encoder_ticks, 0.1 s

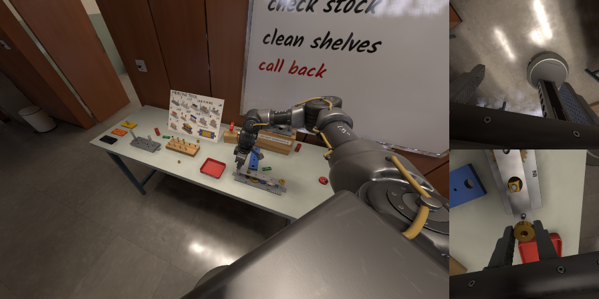R joints 79 47 -102 92 -64 -9 93, 530 -348 108, 9 7 -99, -65 76 0, 29. L joints -27 139 29 104 -70 39 135, 466 428 474, 0 0 -100, 0 -100 0, 110. Torso joints 899. Base. Head -28 46. Camera 121 -39 746, 61 -33 -72, -47 -88 0
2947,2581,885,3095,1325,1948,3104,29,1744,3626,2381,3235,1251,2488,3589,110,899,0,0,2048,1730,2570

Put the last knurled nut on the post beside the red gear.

2925,2599,888,3103,1363,1934,3086,19,1743,3626,2380,3233,1252,2488,3587,110,899,0,0,2048,1731,2571
